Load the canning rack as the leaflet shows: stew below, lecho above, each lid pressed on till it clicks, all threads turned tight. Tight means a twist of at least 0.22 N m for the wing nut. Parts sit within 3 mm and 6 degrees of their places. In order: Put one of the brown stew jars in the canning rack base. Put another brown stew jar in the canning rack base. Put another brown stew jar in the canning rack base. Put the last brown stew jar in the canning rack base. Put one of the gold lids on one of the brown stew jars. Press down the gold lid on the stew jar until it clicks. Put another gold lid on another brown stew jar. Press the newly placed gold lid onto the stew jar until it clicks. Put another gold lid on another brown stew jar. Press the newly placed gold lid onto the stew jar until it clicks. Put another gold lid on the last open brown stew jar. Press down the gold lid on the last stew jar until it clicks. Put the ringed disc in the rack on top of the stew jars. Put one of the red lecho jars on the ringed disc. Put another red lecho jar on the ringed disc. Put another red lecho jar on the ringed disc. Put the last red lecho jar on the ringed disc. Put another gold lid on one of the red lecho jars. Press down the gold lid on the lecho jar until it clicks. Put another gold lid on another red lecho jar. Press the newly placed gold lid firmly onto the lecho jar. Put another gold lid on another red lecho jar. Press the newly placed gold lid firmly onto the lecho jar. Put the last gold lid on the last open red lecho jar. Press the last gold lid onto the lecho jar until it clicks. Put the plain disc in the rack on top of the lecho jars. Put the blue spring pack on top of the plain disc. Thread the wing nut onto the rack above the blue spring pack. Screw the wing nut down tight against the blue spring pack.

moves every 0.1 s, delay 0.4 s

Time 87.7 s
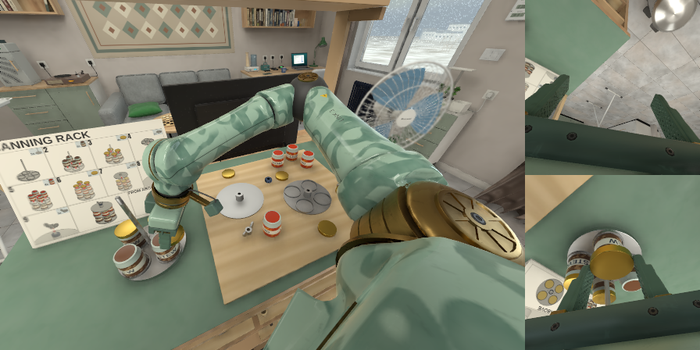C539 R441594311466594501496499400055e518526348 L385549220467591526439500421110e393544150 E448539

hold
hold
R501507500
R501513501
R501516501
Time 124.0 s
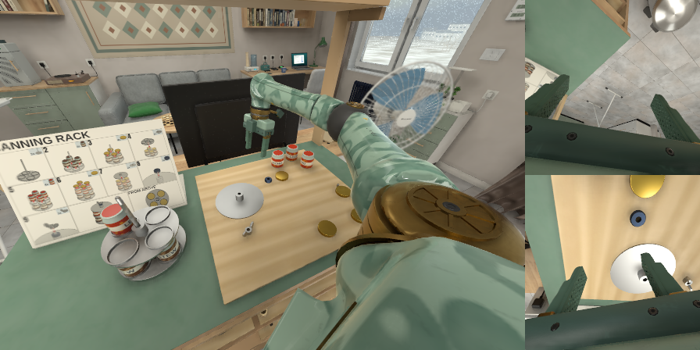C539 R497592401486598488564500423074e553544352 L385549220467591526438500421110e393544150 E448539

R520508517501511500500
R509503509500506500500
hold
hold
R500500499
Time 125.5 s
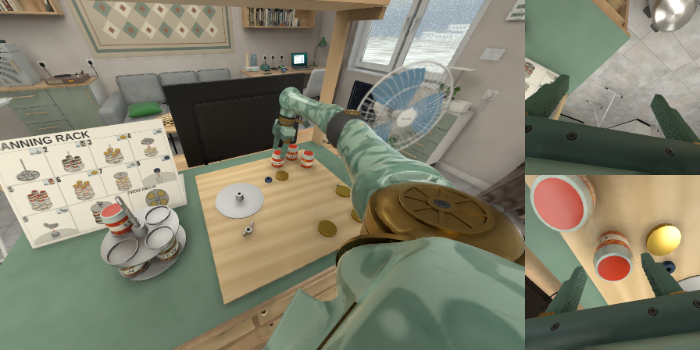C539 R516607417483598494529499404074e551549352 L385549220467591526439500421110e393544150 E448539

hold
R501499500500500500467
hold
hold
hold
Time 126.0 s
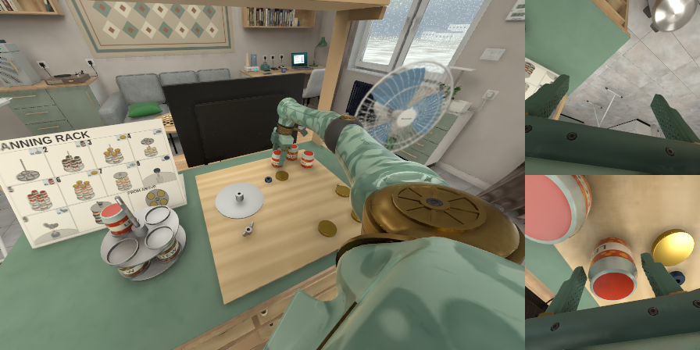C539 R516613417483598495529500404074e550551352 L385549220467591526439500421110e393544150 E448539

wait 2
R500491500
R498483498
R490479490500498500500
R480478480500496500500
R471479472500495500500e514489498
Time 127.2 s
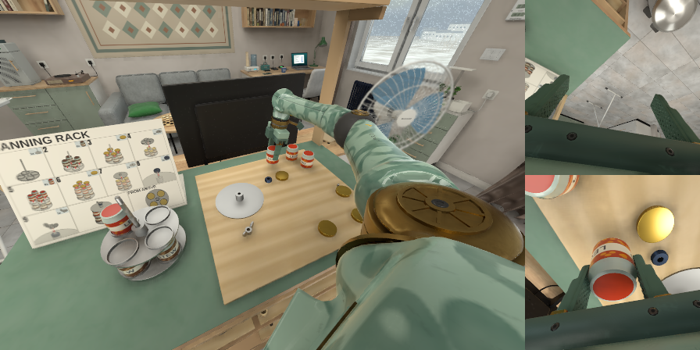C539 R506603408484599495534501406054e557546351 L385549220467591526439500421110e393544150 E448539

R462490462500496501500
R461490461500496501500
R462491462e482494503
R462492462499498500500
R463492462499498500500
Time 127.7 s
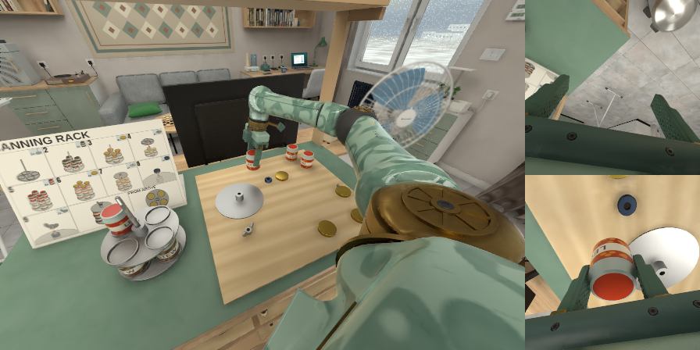C539 R486597388485599493543500410054e554545352 L385549220467591526439500421110e393544150 E448539

R463492461500498500500
R462492461500497500500
R463492462500496501500
R463493462499495501500
R463493462499493500500
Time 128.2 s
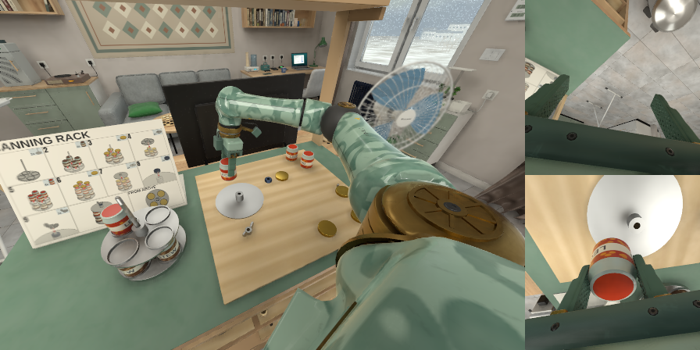C539 R466593368485599492547500412054e542543353 L385549220467591526439500421110e393544150 E448539

R463493462500490500500
R463493462500488501500
R464493462500487501500
R465494464500487501500
R473495472500490501500
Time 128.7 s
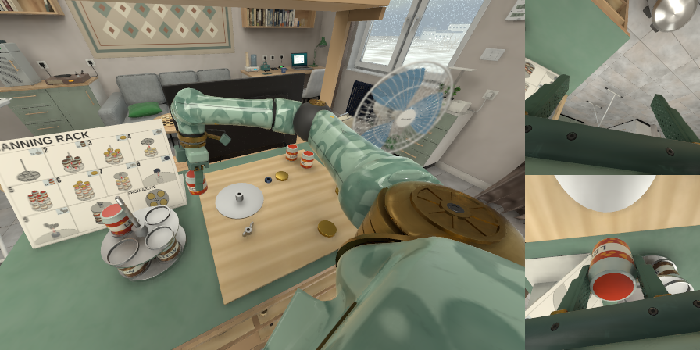C539 R446589347486599490556499417054e523541351 L385549220467591525439500421110e393544150 E448539

R481496481500494500500
R491497491500497500500
hold
hold
hold
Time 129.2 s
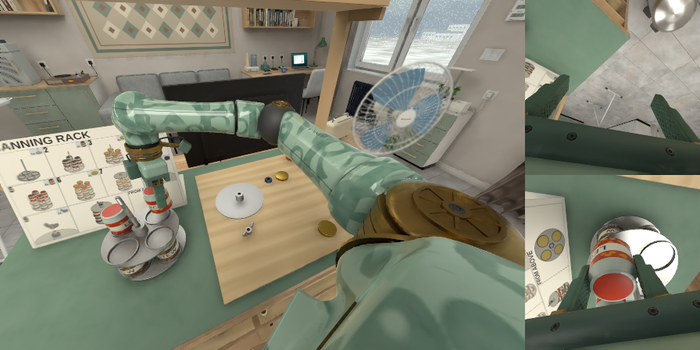C539 R428587330488599487572500430054e506540345 L385549220467591526439500421110e393544150 E448539

R501505501
R501511501
R501514501e501505501
R501513500500500500514
R501508500
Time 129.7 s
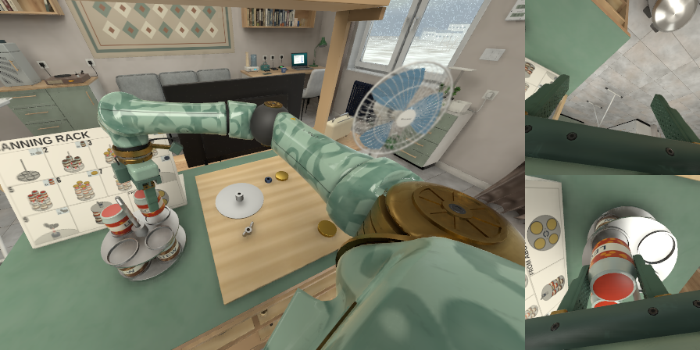C539 R427587328489599487573500432054e505541345 L385549220467591526439500421110e393544150 E448539

hold
hold
hold
hold
R501492500
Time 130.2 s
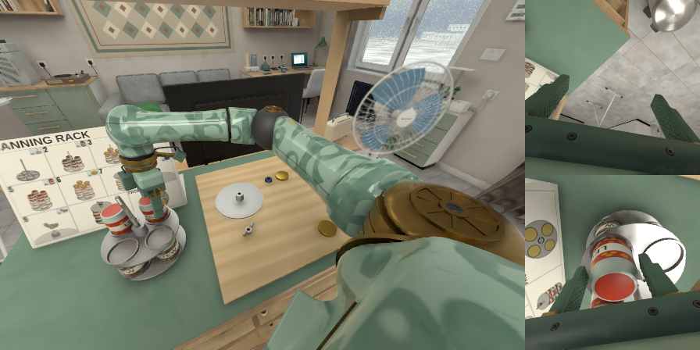C539 R427593329489599487573499432068e505543345 L385549220467591526438500421110e393544150 E448539

R504485503500502500500
R516483512500509500500
R529486522500516500506
R539490530500521500500
R544493534500524500500
R547496535500523500500
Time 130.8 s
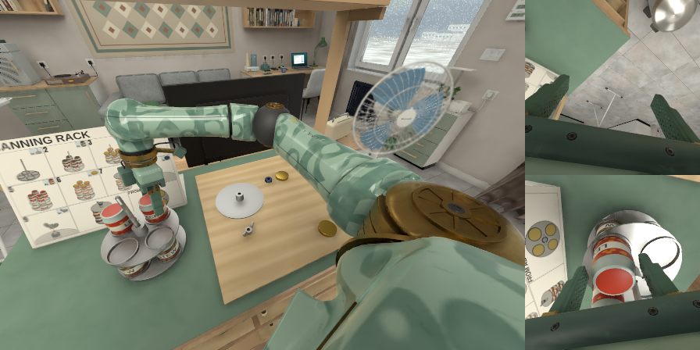C539 R430588331488599488569500428068e509540347 L385549220467591526439500421110e393544150 E448539

R547499535500520500500
R547501535500517499500
R547502535500515499500
R548503534500511499500
R548505533500509500500
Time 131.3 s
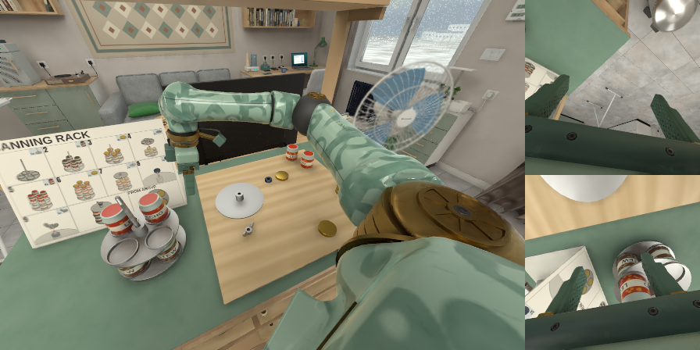C539 R452585349483598494536500407074e534538353 L385549220467591526438500421110e393544150 E448539

R547506533500507500500
R547506532500505499500
R548507533500504499500
R547507532500503499500
R547507532500503500500
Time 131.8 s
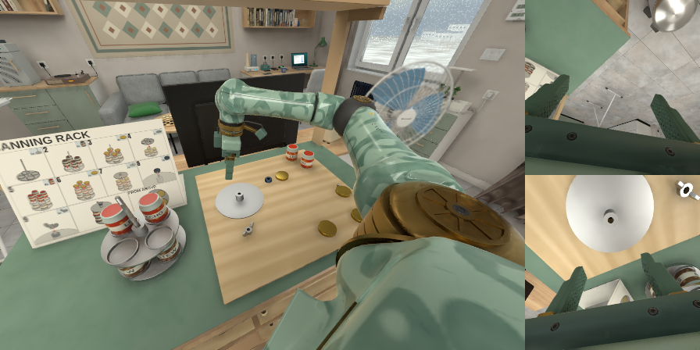C539 R477587367482598497516500401074e557540351 L385549220467591526438500421110e393544150 E448539

R548507532500503500500
R547507531500503499500
R547507531
R547507531501502500500
R548507531501502500500
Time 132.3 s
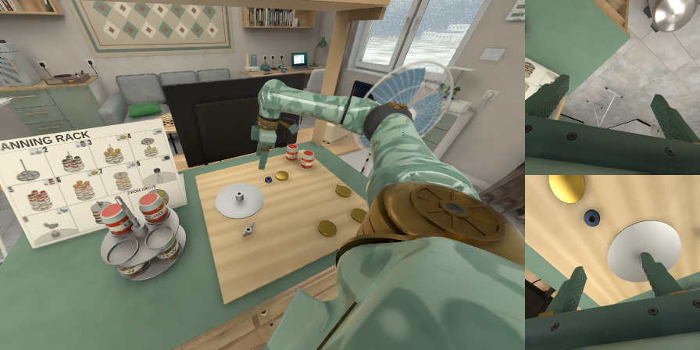C539 R502591385482598497510499401074e573542346 L385549220467591526438500421110e393544150 E448539

R548508530501503500500
R548508530501506499500
R548508530500512499500
R546508529500518500500
R537507523501518500500
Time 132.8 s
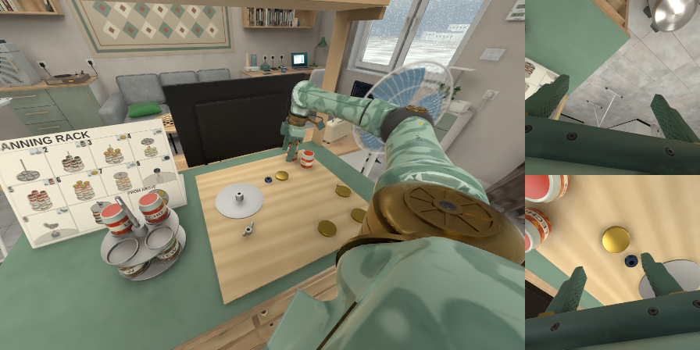C539 R528596402482598498506500400074e579542343 L385549220467591526438500421110e393544150 E448539

R525505516501515499500
R512502508501508499500
R503500503
hold
hold
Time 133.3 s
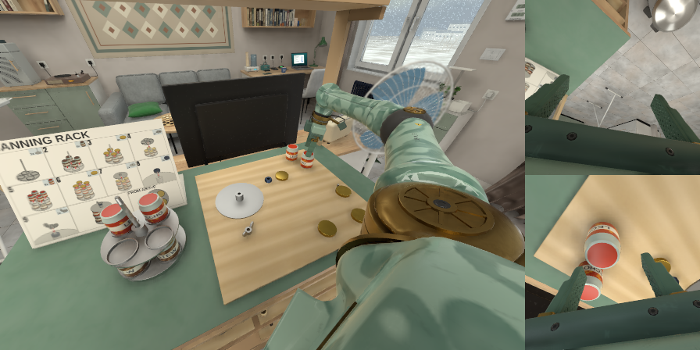C539 R549600415483598503480499402074e578543343 L385549220467591526438500421110e393544150 E448539

hold
hold
R500500500500501500500
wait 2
R500499500
hold
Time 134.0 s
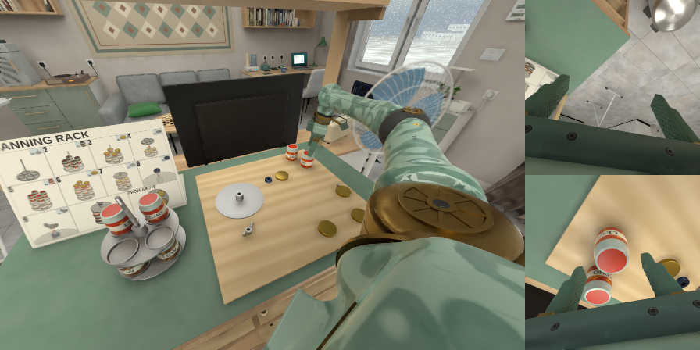C539 R550600416483598504478500403074e578543343 L385549220467591526439500421110e393544150 E448539

hold
R499507500
R499515500
R499521500
R499524500
R498521500
R498516500
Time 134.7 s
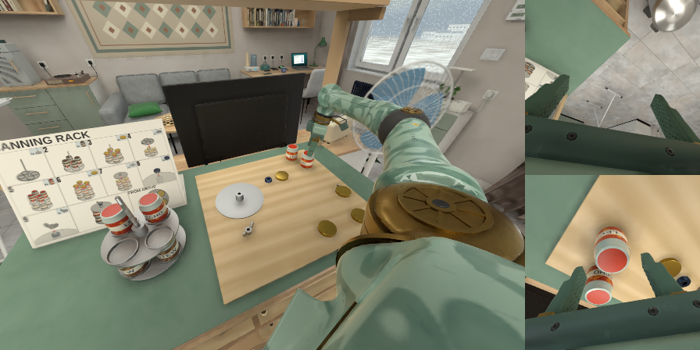C539 R549602416483598504477500403074e577544344 L385549220467591526439500421110e393544150 E448539

R499508500
hold
R501500500
R501500500500500500467
hold
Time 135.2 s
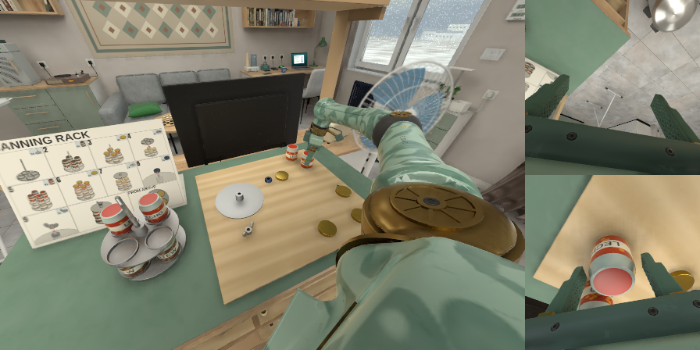C539 R548613416483598504477500403074e576546345 L385549220467591526439500421110e393544150 E448539

hold
hold
hold
hold
R500489499
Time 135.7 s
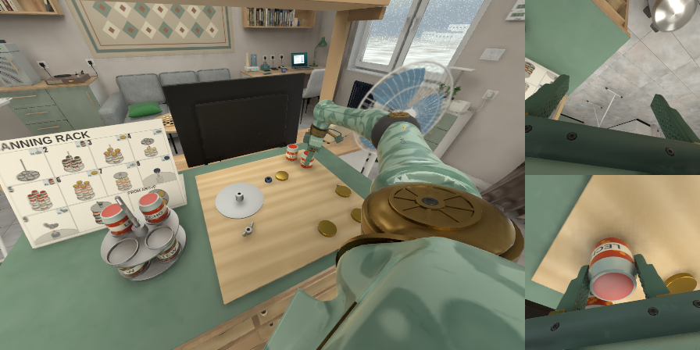C539 R549613416483598504477500403054e575546345 L385549220467591526439500421110e393544150 E448539

R499480498
R492474492
R482474484
R472478474
R463485466
R460490462
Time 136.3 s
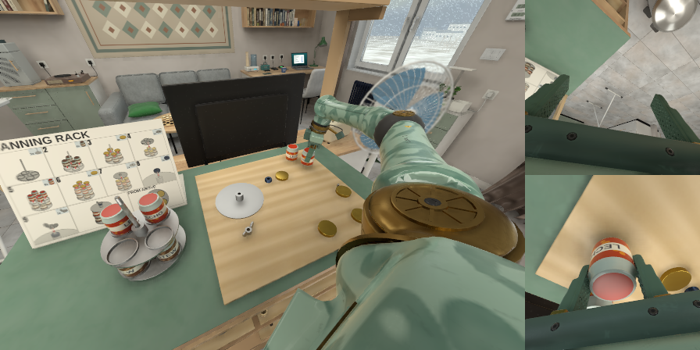C539 R547607415483598504477500403054e578544343 L385549220467591526439500421110e393544150 E448539

R459492462
R459493462
R458494461
R459494461
R459494462
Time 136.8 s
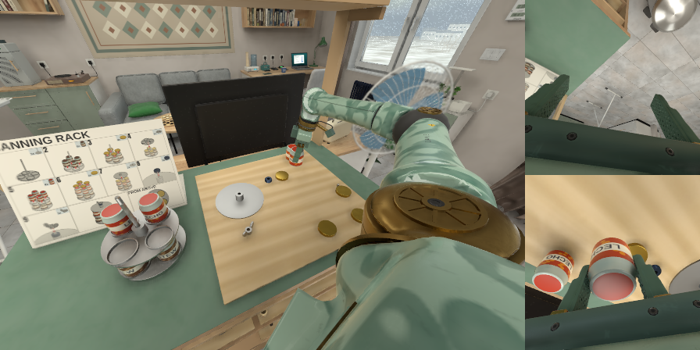C539 R529599398484599505477501403054e584542340 L385549220467591526439500421110e393544150 E448539

R458494462
R458494462
R458493461
R459493461e475500513
R459493462500499501500
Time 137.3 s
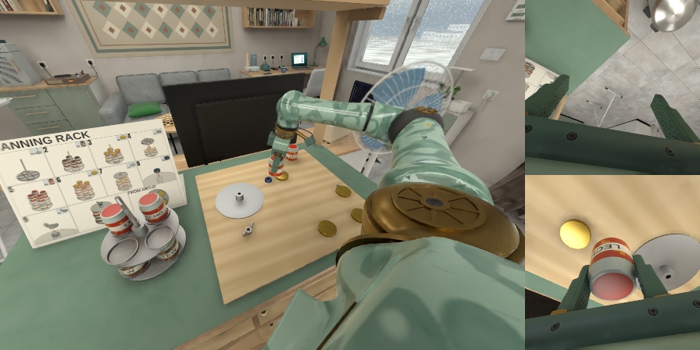C539 R507596378484599504477500403054e580542342 L385549220467591526439500421110e393544150 E448539

R459493462
R459494461
R459494462
R459494462
R460493462
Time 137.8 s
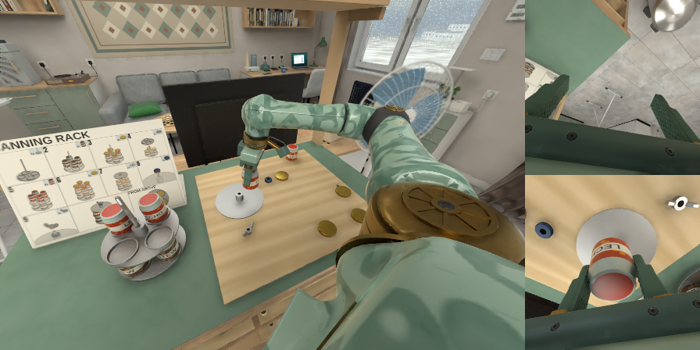C539 R485593357483599504477500403054e566544349 L385549220467591526439500421110e393544150 E448539

R460493462
R460493463
R459493462
R459493462
R460494462500500501500
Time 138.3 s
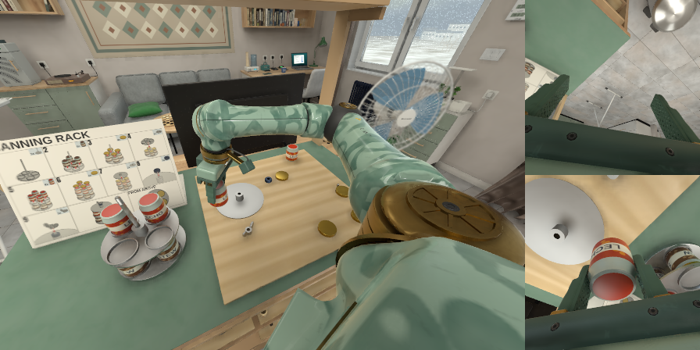C539 R463590337484599504477500403054e542543353 L385549220467591525439500421110e393544150 E448539

R462493464
R470494472
R480496482
R490497491
R497498497
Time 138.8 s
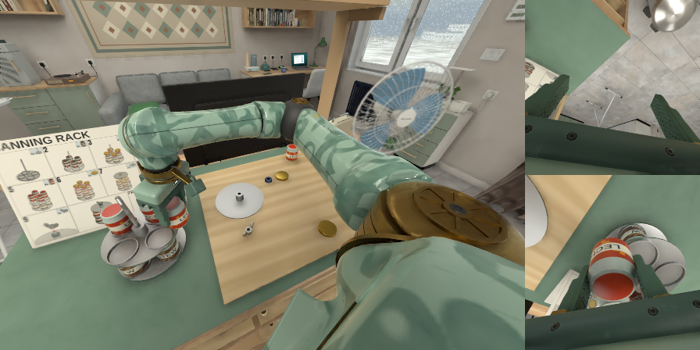C539 R441587317484599504477500403054e514539349 L385549220467591525439500421110e393544150 E448539

hold
hold
hold
hold
R501499500
hold
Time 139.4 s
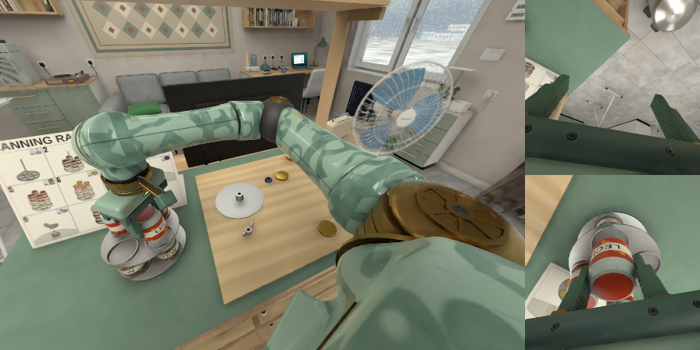C539 R436586312483598504477500403054e508538346 L385549220467591526439500421110e393544150 E448539

hold
R501504500
R502508500
R502510500
R501510500
R500510500
R500509499500500500514
hold
R501501499
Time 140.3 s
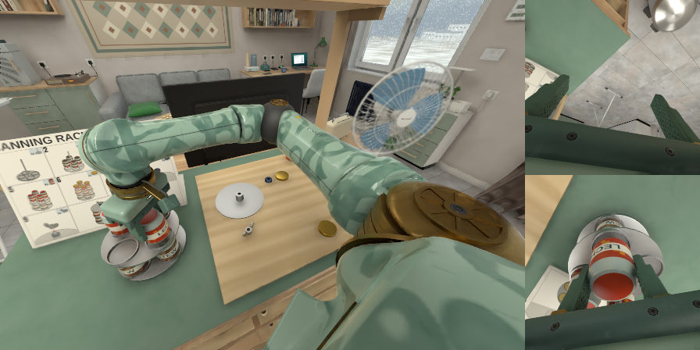C539 R436591312483598504477500403054e508541346 L385549220467591526439500421110e393544150 E448539

R501500500
hold
hold
R502489499
R503478500
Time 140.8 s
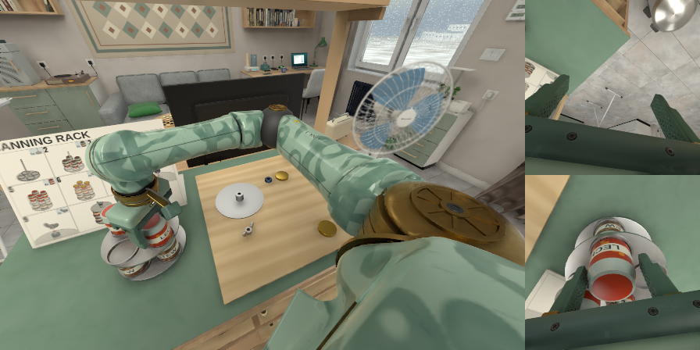C539 R436593312483598504477500403068e508543346 L385549220467591526439500421110e393544150 E448539

R508470506500502500500
R515469514500504500506
R525474526500506500500
R533483536500508500500
R537492542500510500500
R537496543500511499500
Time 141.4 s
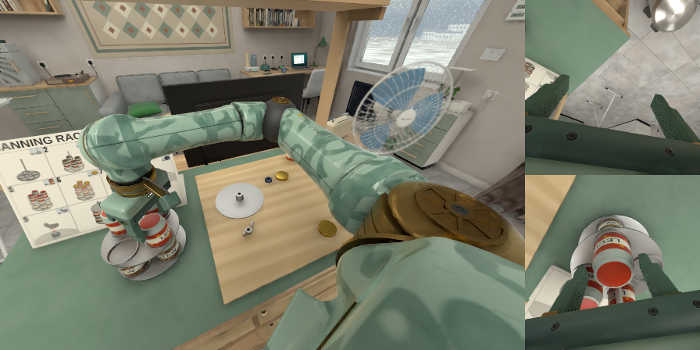C539 R439584314483598504475500403069e512535348 L385549220467591526439500421110e393544150 E448539

R538499543500511499500
R538501544500512499500
R537504544500513499500
R537505544501513499500
R536506544501514499500
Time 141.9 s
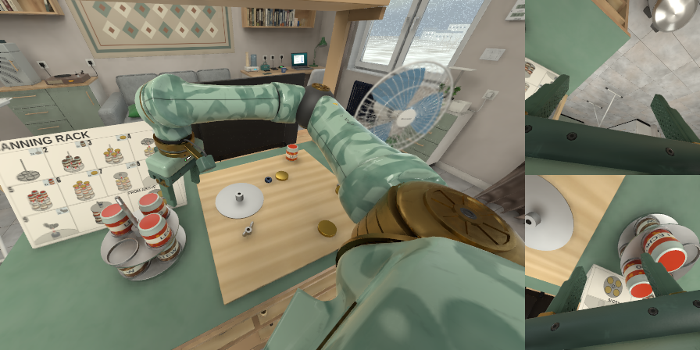C539 R456577334484598507460500408074e536534353 L385549220467591526438500421110e393544150 E448539

R536507544500515500500
R536508544500515500500
R536509544501516500500
R535510544501516499500
R535510544501515499500
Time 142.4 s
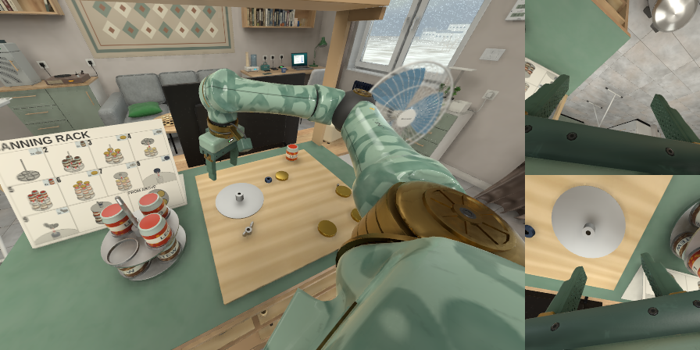C539 R475580358486599510439500421074e557537351 L385549220467591526438500421110e393544150 E448539

R535510543500514500500
R535510543500513500500
R535511542501512500500
R535512542501511500500
R535512542501509500500
